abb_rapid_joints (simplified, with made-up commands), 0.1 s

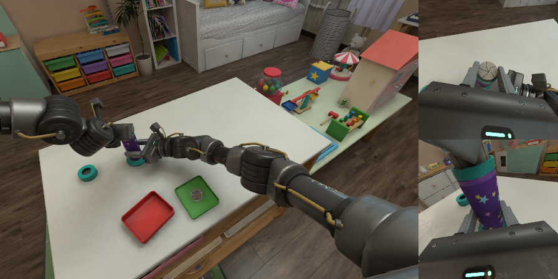R joints 57 -5 -78 38 -11 21 -131, 679 173 844, 36 90 -24, 93 -37 0, 49. L joints 100 27 -123 104 -35 -43 -34, 676 171 946, 77 -11 -63, -15 -99 0, 40. Torso joints 730. Camera 129 -15 1426, 67 -13 -73, -19 -98 0
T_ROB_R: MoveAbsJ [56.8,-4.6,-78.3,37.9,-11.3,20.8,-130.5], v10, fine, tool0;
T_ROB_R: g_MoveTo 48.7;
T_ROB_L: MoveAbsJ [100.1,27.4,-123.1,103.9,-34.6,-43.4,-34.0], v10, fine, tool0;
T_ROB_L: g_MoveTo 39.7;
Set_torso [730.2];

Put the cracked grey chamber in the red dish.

T_ROB_R: MoveAbsJ [56.7,-4.3,-78.2,38.6,-11.3,20.5,-130.6], v30, fine, tool0;
T_ROB_R: g_MoveTo 35.7;
T_ROB_L: MoveAbsJ [102.0,27.8,-122.0,105.4,-37.4,-42.7,-32.2], v80, fine, tool0;
T_ROB_L: g_MoveTo 35.7;
